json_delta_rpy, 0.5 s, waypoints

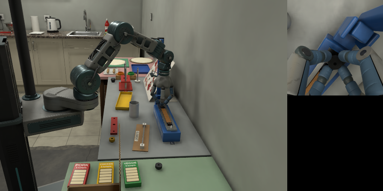R 602 -101 86, 0 0 -100, 85 -52 0, 25, tips 0 -22 157, 22 0 158, 0 22 158, -22 0 158. Base. Camera -41 -1092 608, 43 82 -39, 89 -45 3

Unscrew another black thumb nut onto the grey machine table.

{"arm": {"position": {"x": 0.1, "y": 0.3, "z": 0.1}, "rotation": {"roll": 0.0, "pitch": -0.1, "yaw": 58.4}, "grip": 0.05, "thumb": {"thumb_x": 0.0, "thumb_y": 9.3, "thumb_z": -4.9}, "index": {"index_x": -16.2, "index_y": 0.0, "index_z": -8.0}, "middle": {"middle_x": 0.0, "middle_y": -15.5, "middle_z": -7.5}, "ring": {"ring_x": 16.0, "ring_y": 0.0, "ring_z": -7.9}}}
